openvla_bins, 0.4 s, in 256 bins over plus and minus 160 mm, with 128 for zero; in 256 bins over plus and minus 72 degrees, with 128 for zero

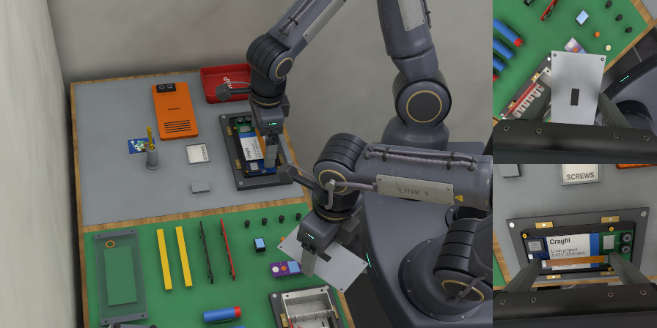R 34 -48 1436, -4 67 74, -21 -73 65, 110. L 128 148 1150, -4 66 75, 64 -56 53, 75. Base. Camera 1069, 4 -67 -74

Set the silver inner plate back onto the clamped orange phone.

128 122 121 128 128 128 255 127 122 125 128 129 128 171 128 128 128
